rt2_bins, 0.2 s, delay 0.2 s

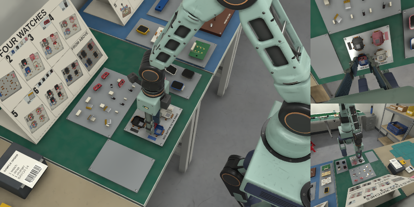R 419 36 43, 0 0 -100, 0 -100 0, 31. Base. Camera 114 636 1114, 26 -51 -82, -90 -44 0

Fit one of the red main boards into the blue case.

0 129 128 128 128 128 128 179 128 128 128
